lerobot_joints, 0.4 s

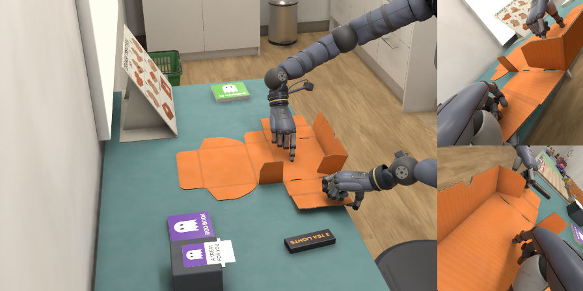R joints 56 24 -69 64 94 -64 -68, 565 -68 13, 1 1 -100, -6 100 1, 72, tips 16 -13 122, 15 104 124, 6 44 74, -10 40 66, -22 39 60. L joints 3 53 -35 110 23 -23 24, 482 216 6, 33 -17 -93, -82 44 -37, 26, tips 16 -18 106, 16 -75 108, 7 -43 74, -10 -40 67, -22 -39 60. Torso joints 745. Base. Camera 875 1506 952, -5 -87 -50, -100 8 -4
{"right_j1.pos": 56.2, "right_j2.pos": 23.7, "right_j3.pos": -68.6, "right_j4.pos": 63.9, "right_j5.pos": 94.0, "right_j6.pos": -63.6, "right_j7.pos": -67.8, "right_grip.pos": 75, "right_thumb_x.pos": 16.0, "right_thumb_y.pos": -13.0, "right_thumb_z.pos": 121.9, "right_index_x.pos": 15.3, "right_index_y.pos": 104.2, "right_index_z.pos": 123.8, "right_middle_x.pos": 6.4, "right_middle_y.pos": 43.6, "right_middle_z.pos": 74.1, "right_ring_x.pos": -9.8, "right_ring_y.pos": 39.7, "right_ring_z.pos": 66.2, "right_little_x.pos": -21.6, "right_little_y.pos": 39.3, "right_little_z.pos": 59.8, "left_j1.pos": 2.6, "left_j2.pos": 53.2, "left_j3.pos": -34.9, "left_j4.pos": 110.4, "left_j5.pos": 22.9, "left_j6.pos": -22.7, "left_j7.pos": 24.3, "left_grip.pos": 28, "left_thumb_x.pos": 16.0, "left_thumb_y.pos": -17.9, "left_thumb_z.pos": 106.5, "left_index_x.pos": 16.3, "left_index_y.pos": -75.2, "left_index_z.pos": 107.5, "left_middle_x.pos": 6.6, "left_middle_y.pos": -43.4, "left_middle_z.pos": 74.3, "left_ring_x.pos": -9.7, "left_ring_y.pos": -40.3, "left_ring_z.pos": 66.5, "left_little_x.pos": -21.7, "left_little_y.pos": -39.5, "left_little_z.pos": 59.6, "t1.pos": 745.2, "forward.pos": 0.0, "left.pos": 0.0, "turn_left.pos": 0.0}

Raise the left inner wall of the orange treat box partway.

{"right_j1.pos": 55.3, "right_j2.pos": 22.8, "right_j3.pos": -69.1, "right_j4.pos": 61.3, "right_j5.pos": 93.8, "right_j6.pos": -63.4, "right_j7.pos": -69.5, "right_grip.pos": 59, "right_thumb_x.pos": 14.0, "right_thumb_y.pos": -8.1, "right_thumb_z.pos": 122.8, "right_index_x.pos": 16.2, "right_index_y.pos": 91.0, "right_index_z.pos": 126.9, "right_middle_x.pos": 6.4, "right_middle_y.pos": 43.5, "right_middle_z.pos": 74.8, "right_ring_x.pos": -9.7, "right_ring_y.pos": 39.6, "right_ring_z.pos": 66.3, "right_little_x.pos": -21.5, "right_little_y.pos": 39.3, "right_little_z.pos": 59.7, "left_j1.pos": 29.0, "left_j2.pos": 62.5, "left_j3.pos": -54.6, "left_j4.pos": 115.2, "left_j5.pos": 51.8, "left_j6.pos": -27.6, "left_j7.pos": 8.3, "left_grip.pos": 27, "left_thumb_x.pos": 16.0, "left_thumb_y.pos": -18.9, "left_thumb_z.pos": 106.5, "left_index_x.pos": 16.1, "left_index_y.pos": -74.9, "left_index_z.pos": 107.7, "left_middle_x.pos": 6.4, "left_middle_y.pos": -43.4, "left_middle_z.pos": 74.6, "left_ring_x.pos": -9.7, "left_ring_y.pos": -40.3, "left_ring_z.pos": 66.7, "left_little_x.pos": -21.5, "left_little_y.pos": -39.5, "left_little_z.pos": 59.5, "t1.pos": 744.1, "forward.pos": 0.0, "left.pos": 0.0, "turn_left.pos": 0.0}
